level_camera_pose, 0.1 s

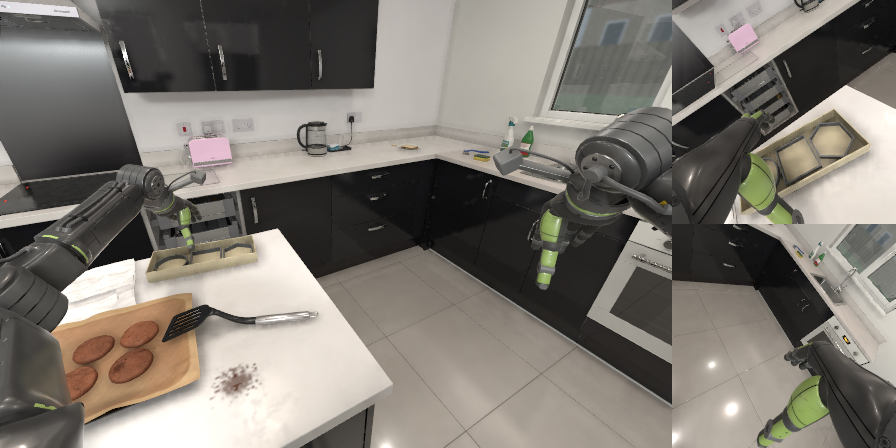R 329 259 374, 0 100 0, 52 0 86, 96, tips 15 -12 123, 21 106 124, 4 106 125, -13 107 122, -28 104 102. L -374 376 659, 20 98 6, 33 -1 -94, 96, tips 15 36 106, 21 -130 107, 4 -131 108, -13 -131 105, -30 -123 86. Base. Camera 1444, 0 46 89, 100 0 0
R582565343500600500552500586096t500500500i500500500m500500500r500500500l500500500 L407594415520598506533499406096t500500500i500500500m500500500r500500500l500500500 B500500500

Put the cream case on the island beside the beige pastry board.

L405597419512599505535500406096t499500500r500501500l500499498
